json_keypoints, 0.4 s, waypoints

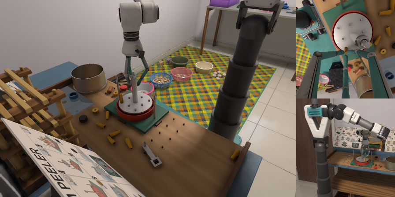R 377 -334 122, 0 0 -100, 63 -77 0, 9, tips 0 -11 199, 9 6 199, -9 5 199. Base. Camera 866 172 567, -60 -53 -60, -65 76 -2
{"arm": {"points": [377.2, -333.9, 241.9, 367.6, -322.7, 121.9, 385.9, -345.1, 121.8], "thumb": [0.0, -11.2, 198.9], "index": [9.4, 5.5, 199.1], "middle": [-8.9, 5.5, 198.8]}, "base": [0.0, 0.0, 0.000]}

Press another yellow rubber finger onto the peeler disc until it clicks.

{"arm": {"points": [405.3, -336.4, 321.9, 391.5, -319.6, 201.9, 418.4, -352.5, 201.8], "thumb": [0.0, -17.4, 199.7], "index": [15.3, 8.8, 199.5], "middle": [-15.2, 8.2, 199.6]}, "base": [0.3, 0.0, 0.000]}
